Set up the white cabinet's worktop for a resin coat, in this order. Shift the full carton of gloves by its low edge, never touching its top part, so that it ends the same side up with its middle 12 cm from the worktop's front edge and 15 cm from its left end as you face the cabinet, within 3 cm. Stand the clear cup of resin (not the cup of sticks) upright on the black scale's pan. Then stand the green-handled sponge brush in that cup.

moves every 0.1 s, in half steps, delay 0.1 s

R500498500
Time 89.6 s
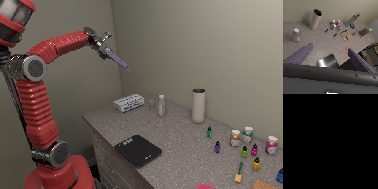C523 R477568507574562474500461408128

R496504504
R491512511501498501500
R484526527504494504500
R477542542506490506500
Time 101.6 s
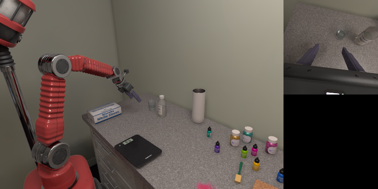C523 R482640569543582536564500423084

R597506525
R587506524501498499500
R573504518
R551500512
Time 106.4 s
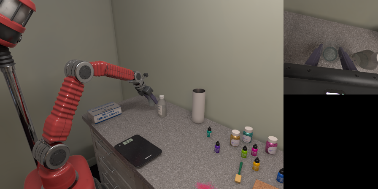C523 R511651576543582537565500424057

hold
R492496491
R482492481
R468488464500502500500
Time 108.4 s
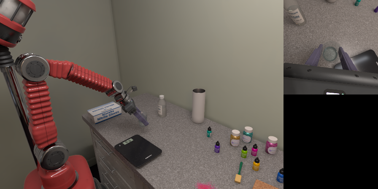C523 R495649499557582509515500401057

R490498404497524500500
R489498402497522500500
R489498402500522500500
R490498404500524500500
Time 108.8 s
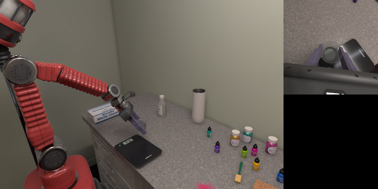C523 R493649478557582499498500400057

R490500407497522500500
R491508419497518500500
R491520436500516500500
R495528460500510500500
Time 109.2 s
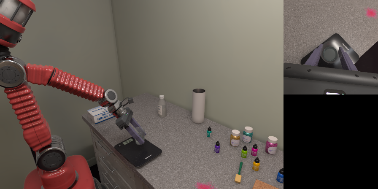C523 R491651459557582491483500401057

R497532477
R499526490
R499516496500500500529
R500506500
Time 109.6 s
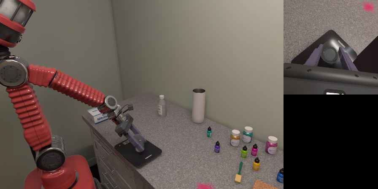C523 R490657455556582489481500402057

hold
hold
R500498500
hold
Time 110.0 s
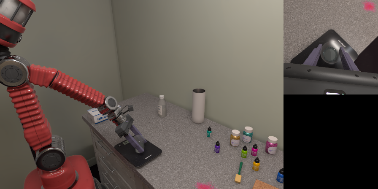C523 R490658455556582489481500402067

hold
hold
hold
hold
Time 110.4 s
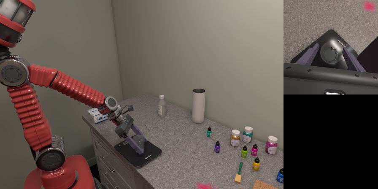C523 R490658455556582489481500402086

R497486500
R496472501
R491450503
R489430503500500500462
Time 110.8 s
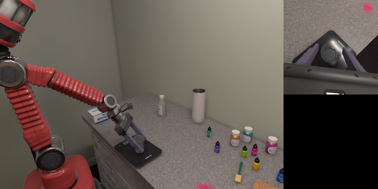C523 R490654455556582489481500402086

R486418503
R491416503500502500500
R509432497506512500500
R527454490513522502500
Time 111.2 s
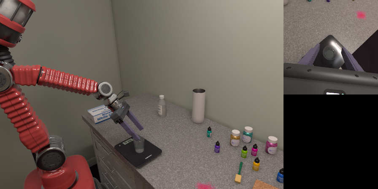C523 R488637455557582489479501402075

R545480484517532503500
R560500478520538503500
R565508478524540502500
R565506478524542502500
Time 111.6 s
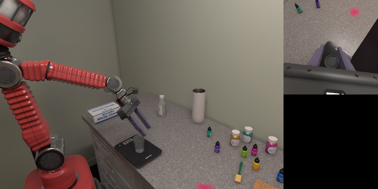C523 R498634452551585487455514412048

R565506478523542500500
R565508478523540500500
R564506480523540500500
R564506480521540502500
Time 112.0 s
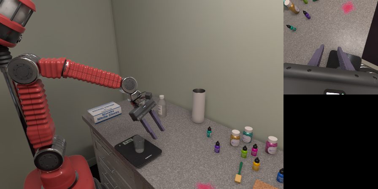C523 R513636447546588488431527433048

R565506478521540502500
R565506478523540500500
R564506480523540500500
R564506480523540500500
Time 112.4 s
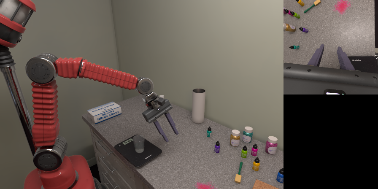C523 R527638443541591490414535463048

R564506480524540502500
R565506481524540502500
R565506481521540502500
R565506481523540500500
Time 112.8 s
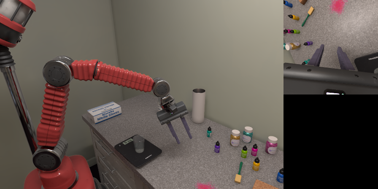C523 R541639439536593494407536498048

R565506481523540500500
R565504481523540500500
R565504481523540500500
R564506480524540502500
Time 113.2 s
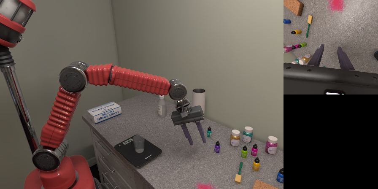C523 R556641435534594500411533532048

R565506481524540502500
R567504483523540500500
R567504483523540500500
R565506481523540500500
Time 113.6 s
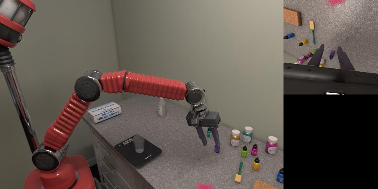C523 R570642431533594506425522562048

R567508480523540500500
R568508481523540503500
R570518480521536502500
R567528480517530500500
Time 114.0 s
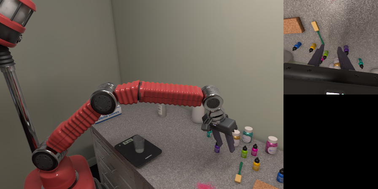C523 R585645427534593512448508585048

R560538481513522499500
R550544485507514499500
R536536488504506499500
R521524493
